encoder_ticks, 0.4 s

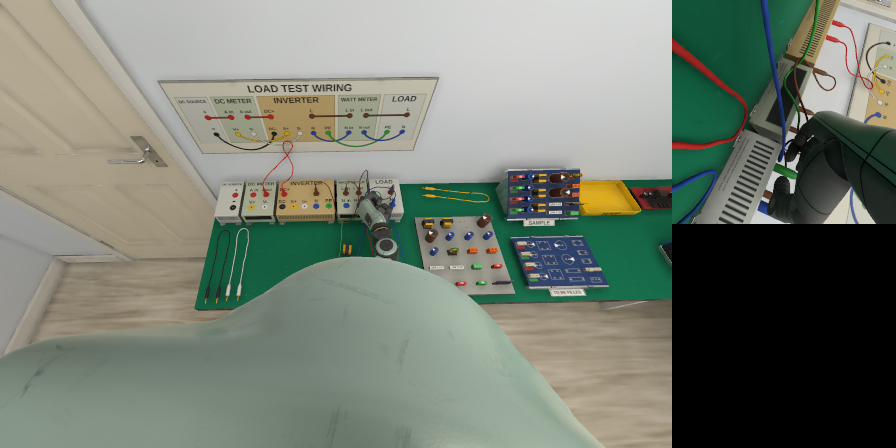R joints 8 -2 84 76 -28 -160, 669 -2 72, 90 -30 -31, 32 95 2, 13, tips 22 35 129, 23 81 130, 8 52 89, -14 48 80. Torso joints 741. Base. Head 15 61. Camera 93 17 903, 46 12 -88, 26 -97 0
2143,2020,3003,2918,1729,226,13,22,35,129,23,81,130,8,52,89,-14,48,80,741,0,0,2048,2220,2747

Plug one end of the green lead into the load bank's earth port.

2137,1973,3089,2839,1718,314,12,22,34,128,23,80,130,7,53,89,-14,48,80,741,0,0,2048,2221,2747
